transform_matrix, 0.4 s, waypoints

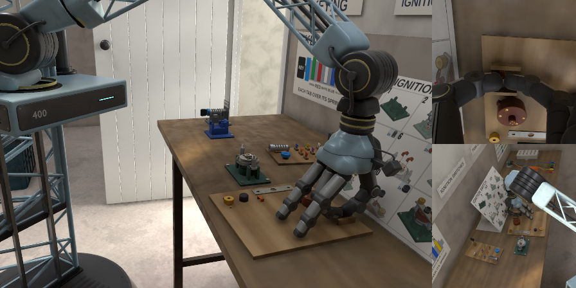R 818 116 17, -1 0 -100, -66 -76 1, 1, tips 0 -14 158, 30 114 166, 0 10 160, -30 116 165. Camera 887 -555 376, -44 83 -33, 88 48 3
matrix: 0.756 -0.655 -0.009 0.818 -0.655 -0.756 -0.001 0.116 -0.006 0.007 -1.000 0.017; gripper: 0.001; thumb: 0.000 -0.014 0.158; index: 0.030 0.114 0.166; middle: 0.000 0.010 0.160; ring: -0.030 0.116 0.165

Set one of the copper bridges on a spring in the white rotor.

matrix: 0.756 -0.655 -0.009 0.814 -0.655 -0.756 -0.001 0.113 -0.006 0.007 -1.000 0.035; gripper: 0.000; thumb: 0.000 -0.012 0.157; index: 0.030 0.108 0.169; middle: 0.000 0.006 0.158; ring: -0.030 0.109 0.169
